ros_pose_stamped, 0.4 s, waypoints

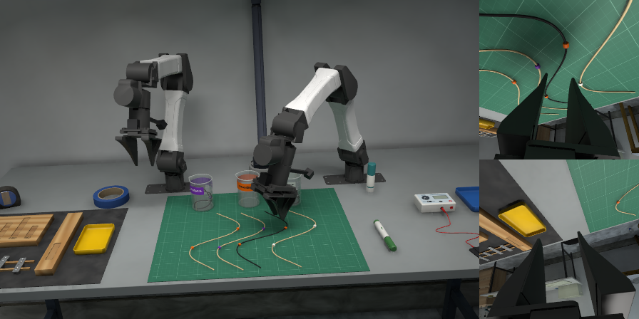R 255 -351 986, 42 -7 -90, 20 98 2, 45. L 363 21 858, 18 -28 -94, 84 54 0, 29. Camera 1515 -85 1535, -91 0 -40, 2 100 -4
right_pose: {position: {x: 0.2548, y: -0.3513, z: 0.9860}, orientation: {x: 0.101, y: 0.971, z: -0.013, w: 0.218}}
right_gripper: {position: 0.0453}
left_pose: {position: {x: 0.3627, y: 0.0213, z: 0.8581}, orientation: {x: 0.475, y: 0.864, z: -0.081, w: 0.147}}
left_gripper: {position: 0.0291}

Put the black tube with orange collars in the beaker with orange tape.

right_pose: {position: {x: 0.2549, y: -0.3512, z: 0.9861}, orientation: {x: 0.102, y: 0.971, z: -0.013, w: 0.218}}
left_pose: {position: {x: 0.3655, y: 0.0225, z: 0.8552}, orientation: {x: 0.477, y: 0.863, z: -0.080, w: 0.148}}
left_gripper: {position: 0.0241}
